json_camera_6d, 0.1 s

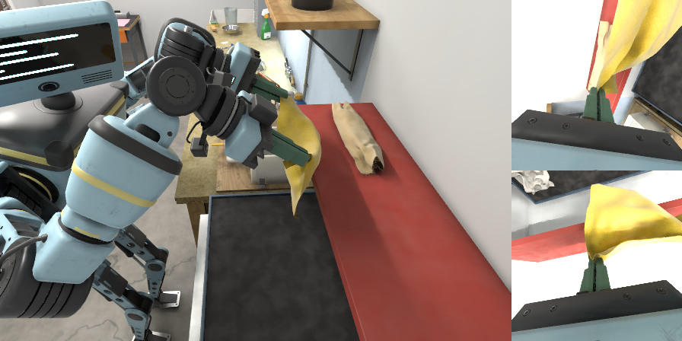R 68 -23 458, 82 39 42, -6 -66 75, 2. L 51 -154 603, 90 29 33, -43 69 58, 2. Base. Camera 746, 0 -74 -67
{"right": {"position": [0.068, -0.023, 0.458], "rotation": [-0.569, 0.638, 0.519, -0.061, -0.662, 0.747], "gripper": 0.002}, "left": {"position": [0.051, -0.154, 0.603], "rotation": [0.059, 0.667, -0.743, -0.434, 0.687, 0.583], "gripper": 0.002}, "base": [0.000, 0.000, 0.000]}

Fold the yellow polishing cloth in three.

{"right": {"position": [0.067, -0.021, 0.461], "rotation": [-0.569, 0.638, 0.519, -0.061, -0.662, 0.747], "gripper": 0.000}, "left": {"position": [0.050, -0.151, 0.606], "rotation": [0.059, 0.670, -0.740, -0.439, 0.684, 0.583], "gripper": 0.000}, "base": [0.000, 0.000, 0.000]}
